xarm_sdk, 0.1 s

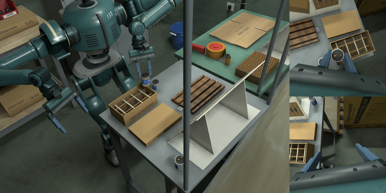R 435 -334 181, 48 17 -86, 31 -95 -1, 110. L 381 53 164, 39 -19 -90, -44 -90 0, 38. Base. Camera 1169 -436 890, -63 37 -69, 59 80 -11
right.set_servo_cartesian([435.3, -334.1, 181.0, -179.4, -30.3, 18.0])
right.set_gripper_position(850)
left.set_servo_cartesian([381.4, 52.6, 163.8, -179.9, -25.6, -25.9])
left.set_gripper_position(297)
base.move(0.0, 0.0, 0.0)

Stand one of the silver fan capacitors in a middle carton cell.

right.set_servo_cartesian([435.4, -334.1, 181.1, -179.4, -30.4, 18.0])
left.set_servo_cartesian([384.1, 22.9, 162.8, -179.9, -25.6, -16.9])
left.set_gripper_position(0)
base.move(0.0, 0.1, 0.0)
